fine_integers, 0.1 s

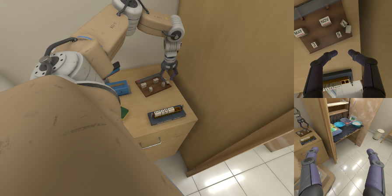R 220 -380 445, 76 48 -44, 53 -85 0, 126, tips 0 -74 146, 0 74 147. L 464 471 112, 12 7 -99, 92 -38 9, 27, tips 0 22 146, 0 -22 146. Base. Head 58 50. Camera 58 66 591, 34 55 -76, 85 -53 0
22023,-37997,44515,-23486,-6723,-14635,12610,0,-7438,14612,0,7362,14674,46403,47093,11220,25893,17392,2192,2748,0,2211,14627,0,-2198,14622,0,0,0,10112,8697

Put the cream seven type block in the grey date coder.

22037,-37984,44501,-23488,-6723,-14646,12610,0,-7436,14613,0,7360,14675,48898,51314,10557,28931,12017,4179,2699,0,2195,14583,0,-2208,14617,0,7,0,10096,8694
